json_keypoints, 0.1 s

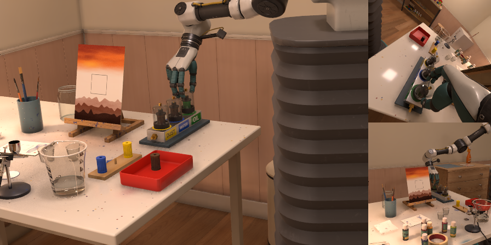R 390 -525 843, 0 0 -100, 49 87 0, 48, tips 15 15 124, 24 78 126, 6 79 125, -10 41 66, -21 39 60. Base. Camera 205 1306 1338, 10 -95 -31, -99 -9 -6
{"arm": {"points": [390.6, -525.0, 963.0, 373.6, -554.8, 843.1, 407.2, -495.4, 843.0], "thumb": [14.8, 15.3, 124.4], "index": [24.0, 78.4, 125.6], "middle": [6.5, 78.7, 125.4], "ring": [-9.6, 40.6, 66.1], "little": [-21.4, 38.7, 60.0]}, "base": [0.0, 0.0, 0.000]}

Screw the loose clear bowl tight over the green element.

{"arm": {"points": [391.0, -525.5, 962.9, 375.0, -549.7, 842.9, 406.5, -501.1, 842.9], "thumb": [14.8, 20.3, 124.4], "index": [24.0, 72.4, 125.6], "middle": [6.5, 73.7, 125.4], "little": [-21.2, 38.6, 60.0]}, "base": [0.0, -0.1, 0.000]}
